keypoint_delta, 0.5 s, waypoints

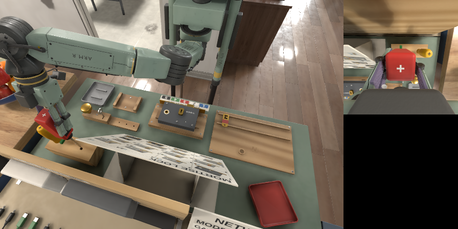R -347 445 255, -8 96 -28, -96 0 28, 41. Base. Camera 687, -2 84 54, 100 2 0

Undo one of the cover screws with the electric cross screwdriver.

R654494607488500503510500496 B500500500
